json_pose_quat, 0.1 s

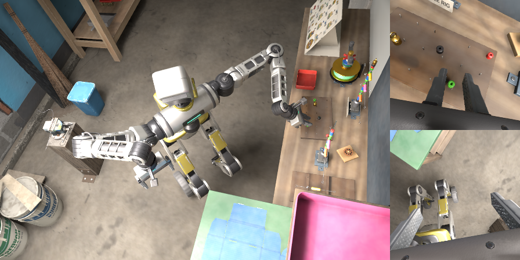R 298 -272 353, 0 0 -100, 0 -100 0, 110. L 363 482 59, 38 60 -71, 85 -53 0, 26. Base. Camera 863 -241 1388, -52 16 -84, 55 82 -19
{"right": {"position": [0.298, -0.272, 0.353], "rotation": [0.000, -1.000, 0.000, 0.000], "gripper": 0.110}, "left": {"position": [0.363, 0.482, 0.059], "rotation": [0.184, -0.809, -0.447, -0.335], "gripper": 0.026}, "base": [0.000, 0.000, 0.000]}

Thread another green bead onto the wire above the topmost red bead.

{"left": {"position": [0.363, 0.482, 0.041], "rotation": [0.184, -0.810, -0.447, -0.333], "gripper": 0.025}}
